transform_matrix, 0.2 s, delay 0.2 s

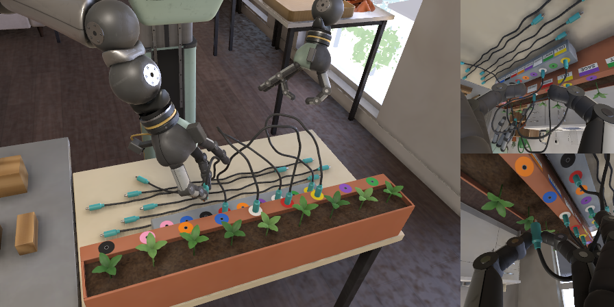R 712 -120 227, 25 40 -88, -82 57 2, 7, tips 0 -14 144, 23 78 145, 0 11 146, -23 78 145. L 489 214 219, 35 -35 -87, 71 71 0, 24, tips 0 22 129, 23 -103 129, 0 -20 131, -23 -103 129. Base. Camera 1162 -278 711, -70 32 -64, 36 93 7
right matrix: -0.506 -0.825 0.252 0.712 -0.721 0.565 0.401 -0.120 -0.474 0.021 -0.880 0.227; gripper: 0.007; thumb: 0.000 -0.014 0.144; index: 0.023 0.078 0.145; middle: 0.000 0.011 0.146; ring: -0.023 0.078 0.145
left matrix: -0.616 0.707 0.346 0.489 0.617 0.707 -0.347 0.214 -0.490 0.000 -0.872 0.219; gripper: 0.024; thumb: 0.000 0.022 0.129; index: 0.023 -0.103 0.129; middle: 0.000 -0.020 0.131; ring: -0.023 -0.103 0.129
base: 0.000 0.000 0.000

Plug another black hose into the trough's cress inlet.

right matrix: -0.506 -0.823 0.260 0.707 -0.720 0.568 0.398 -0.078 -0.475 0.015 -0.880 0.177; gripper: 0.000; thumb: 0.000 0.014 0.128; middle: 0.000 -0.030 0.118; ring: -0.023 0.077 0.146
left matrix: -0.616 0.708 0.346 0.489 0.617 0.706 -0.348 0.215 -0.490 -0.001 -0.872 0.219; index: 0.023 -0.102 0.129; ring: -0.023 -0.102 0.129
